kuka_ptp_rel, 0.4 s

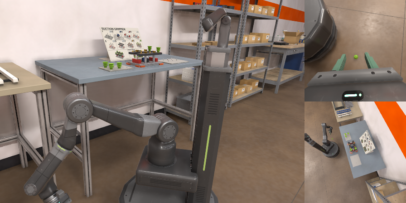R joints -37 74 67 32 66 34, 414 336 322, -57 18 -80, 30 95 0, 58. Torso joints 91. Base. Camera -16 1001 1153, 13 -94 -33, -99 -15 5

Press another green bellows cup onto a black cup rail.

PTP_REL {A1 4.64, A2 14.07, A3 -11.09, A4 7.27, A5 7.08, A6 -4.09}
